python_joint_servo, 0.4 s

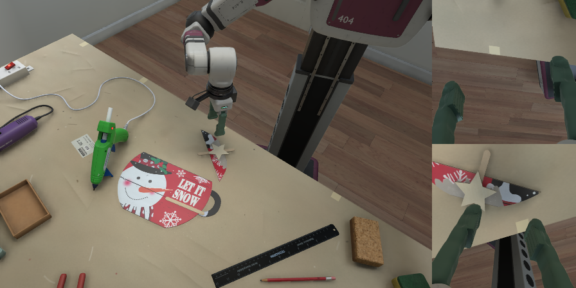R joints -4 47 118 -131 105 78, 287 -313 84, 1 -1 -100, -85 -53 0, 52. L joints 47 42 49 -146 103 167, 532 383 157, 0 0 -100, 0 -100 0, 100. Torso joints 808. Camera 850 -210 710, -61 -11 -79, -25 97 6
right.servo_j([-0.067, 0.829, 2.062, -2.282, 1.832, 1.360])
right.gripper.move(0.052)
left.servo_j([0.822, 0.730, 0.860, -2.554, 1.799, 2.919])
left.gripper.move(0.100)
torso.move(0.808)

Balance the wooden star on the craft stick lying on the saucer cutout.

right.servo_j([-0.213, 1.190, 2.092, -2.029, 1.565, 1.431])
left.servo_j([0.823, 0.730, 0.857, -2.555, 1.797, 2.918])
